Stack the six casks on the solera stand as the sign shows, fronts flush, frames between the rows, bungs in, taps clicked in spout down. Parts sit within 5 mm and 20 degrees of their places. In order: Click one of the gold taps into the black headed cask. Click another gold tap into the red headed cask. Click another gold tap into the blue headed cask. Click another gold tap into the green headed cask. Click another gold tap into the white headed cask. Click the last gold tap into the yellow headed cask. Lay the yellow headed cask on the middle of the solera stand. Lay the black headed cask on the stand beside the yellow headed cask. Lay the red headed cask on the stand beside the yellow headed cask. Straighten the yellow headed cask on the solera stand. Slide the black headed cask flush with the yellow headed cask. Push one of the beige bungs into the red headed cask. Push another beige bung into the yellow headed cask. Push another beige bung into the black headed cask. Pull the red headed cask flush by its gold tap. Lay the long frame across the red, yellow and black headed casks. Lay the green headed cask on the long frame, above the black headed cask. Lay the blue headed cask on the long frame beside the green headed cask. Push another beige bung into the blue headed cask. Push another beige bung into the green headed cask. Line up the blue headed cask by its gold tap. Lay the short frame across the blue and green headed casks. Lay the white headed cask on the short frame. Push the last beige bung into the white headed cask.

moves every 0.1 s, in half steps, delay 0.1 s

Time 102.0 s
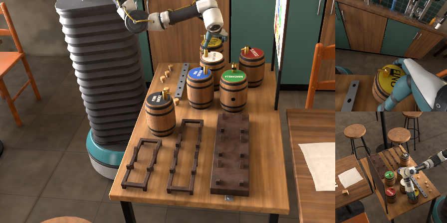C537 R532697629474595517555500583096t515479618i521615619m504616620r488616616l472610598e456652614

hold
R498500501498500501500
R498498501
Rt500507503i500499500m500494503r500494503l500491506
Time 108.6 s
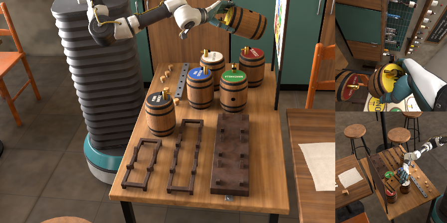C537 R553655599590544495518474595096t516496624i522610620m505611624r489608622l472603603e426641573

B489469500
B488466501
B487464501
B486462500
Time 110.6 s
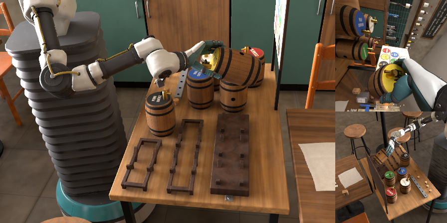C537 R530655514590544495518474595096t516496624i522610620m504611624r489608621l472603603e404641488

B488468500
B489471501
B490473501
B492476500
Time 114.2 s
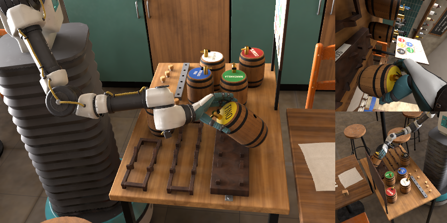C537 R535686484590539483526481595096t517494624i521608622m504607625r488602623l472604602e408654481

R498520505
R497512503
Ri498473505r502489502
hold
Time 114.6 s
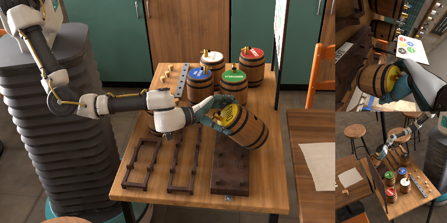C537 R535689484591537481527481594096t517494625i521608622m504607625r488602623l472604602e408655482

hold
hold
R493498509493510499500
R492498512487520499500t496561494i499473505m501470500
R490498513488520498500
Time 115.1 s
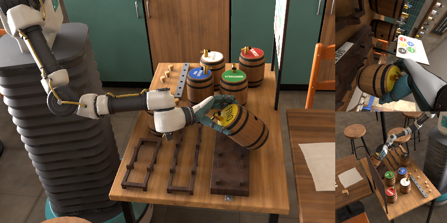C537 R535689485590537477531484594096t517494625i521609622m504607625r488602623l472604602e406657485

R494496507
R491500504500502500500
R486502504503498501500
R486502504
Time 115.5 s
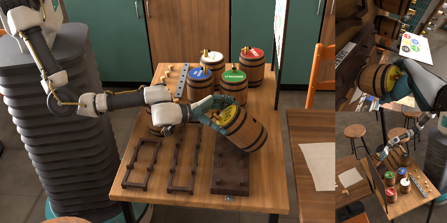C537 R534690485588536470537487592096t517494625i521609622m504608625r488602623l472604602e405659487

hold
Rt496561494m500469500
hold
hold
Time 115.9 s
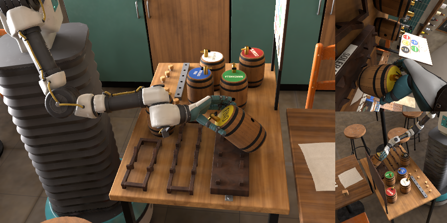C537 R533691486588536471536486592096t514494625i521608623m504608625r488603623l472604602e404659487

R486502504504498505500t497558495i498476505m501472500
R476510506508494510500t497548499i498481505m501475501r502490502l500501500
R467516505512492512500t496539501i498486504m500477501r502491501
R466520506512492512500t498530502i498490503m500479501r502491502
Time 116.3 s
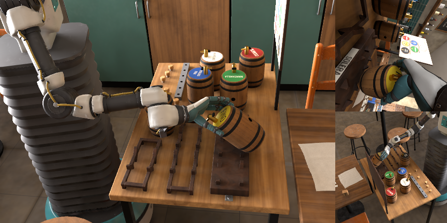C537 R529692486588541475534484593096t510494624i521608623m503608625r488604623l472605602e402659485

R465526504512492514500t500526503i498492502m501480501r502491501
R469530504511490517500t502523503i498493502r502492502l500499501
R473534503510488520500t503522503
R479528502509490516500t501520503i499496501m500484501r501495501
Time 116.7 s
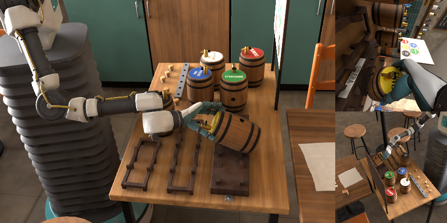C537 R523698487585550483530480593096t512494624i520605624m504606626r488603623l472604602e399658482

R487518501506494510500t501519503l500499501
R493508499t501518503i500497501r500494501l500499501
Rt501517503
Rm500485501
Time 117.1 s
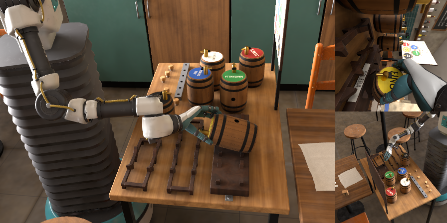C537 R521701488583555490527477594096t515494625i520605624m503606625r488604623l472602604e399656480

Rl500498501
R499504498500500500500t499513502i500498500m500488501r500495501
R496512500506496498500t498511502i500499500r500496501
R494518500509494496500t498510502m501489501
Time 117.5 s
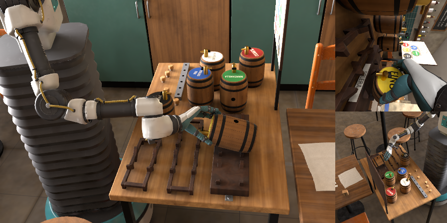C537 R520702488583554492525476594096t516494625i520605624m503606625r487604623l473598606e400656479

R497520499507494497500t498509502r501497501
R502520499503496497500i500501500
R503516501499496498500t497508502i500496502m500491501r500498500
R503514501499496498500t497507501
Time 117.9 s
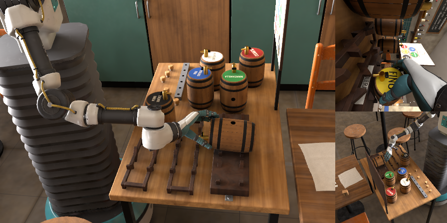C537 R519706488585553497521472594096t516494625i520605624m504605625r488604623l473598606e402655479

R503508501i500496501
R504502500t498509502i500497501m500491501l499500500
R503500501
Rr501497501
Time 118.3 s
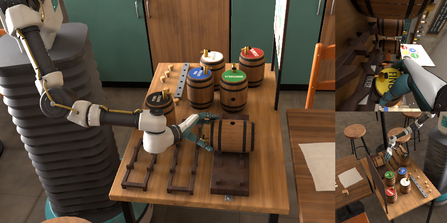C537 R520707488585552498519472594096t514493624i521603625m504604626r487604622l472597606e404655480

Rl500502499
Rt501509502
Rt501511502i500497501m500491500
R493496503500500500500t501514502i500495501m500490500
R487494505499500498500t501515502
